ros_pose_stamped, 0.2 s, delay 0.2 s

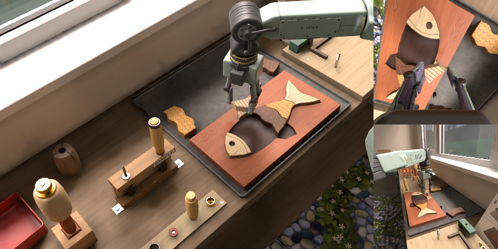R 654 147 93, 1 0 -100, 68 73 1, 52. Base. Camera -25 446 876, 63 -14 -76, -29 -95 -7
pose: {position: {x: 0.6542, y: 0.1469, z: 0.0925}, orientation: {x: 0.364, y: 0.931, z: 0.003, w: 0.004}}
gripper: {position: 0.0517}
base: {forward: 0.0000, left: 0.0000, turn_left: 0.000}

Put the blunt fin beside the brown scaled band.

pose: {position: {x: 0.5893, y: 0.0841, z: 0.0930}, orientation: {x: 0.135, y: 0.991, z: 0.001, w: -0.001}}
gripper: {position: 0.0460}
base: {forward: -0.0001, left: 0.0000, turn_left: 0.000}
